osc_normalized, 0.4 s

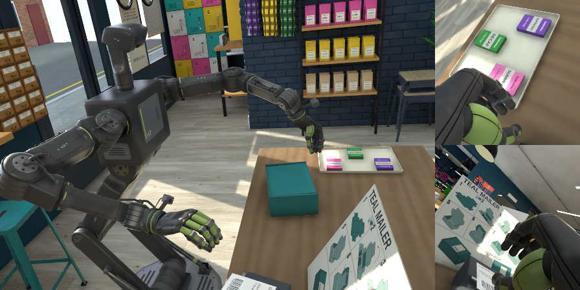R 438 -457 970, 77 -18 -61, 60 -13 79, 33, tips 15 23 124, 21 71 125, 4 71 125, -13 72 122, -28 74 110. L 673 143 936, 9 -36 -93, -60 -76 24, 21, tips 15 -28 125, 21 -65 125, 4 -65 125, -13 -66 122, -28 -68 110. Base. Camera 692 -1099 1523, -28 87 -40, 96 26 -12

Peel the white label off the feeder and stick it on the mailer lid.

[0.048, -0.247, -0.274, -0.002, -0.045, -0.024, 0.31, 0.000, 0.000, 0.000, 0.000, 0.000, 0.000, 0.000, 0.000, 0.000, 0.000, 0.000, 0.000, 0.000, 0.000, 0.000, 0.000, 0.000, 0.000, 0.000, 0.000, 0.000, 0.57, 0.000, 0.000, 0.000, 0.000, 0.000, 0.000, 0.000, 0.000, 0.000, 0.000, 0.000, 0.000, 0.000, 0.000, 0.000, 0.000, 0.000, 0.000]
